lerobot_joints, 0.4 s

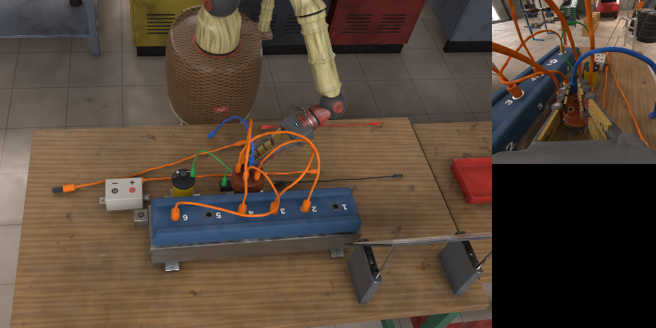R joints -27 17 45 80 -69 74 -37, 625 22 1008, 31 -85 -42, -94 -33 -2, 15. Torso joints 220. Base. Camera 1589 -351 2262, -59 21 -78, 20 97 11
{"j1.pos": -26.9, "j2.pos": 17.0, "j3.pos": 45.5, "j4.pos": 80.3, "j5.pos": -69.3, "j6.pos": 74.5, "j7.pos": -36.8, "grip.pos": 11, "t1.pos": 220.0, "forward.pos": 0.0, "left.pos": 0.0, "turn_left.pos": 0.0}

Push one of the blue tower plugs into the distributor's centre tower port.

{"j1.pos": -27.1, "j2.pos": 17.6, "j3.pos": 46.0, "j4.pos": 80.4, "j5.pos": -70.2, "j6.pos": 75.0, "j7.pos": -35.9, "grip.pos": 0, "t1.pos": 220.0, "forward.pos": -0.2, "left.pos": 0.1, "turn_left.pos": 0.0}
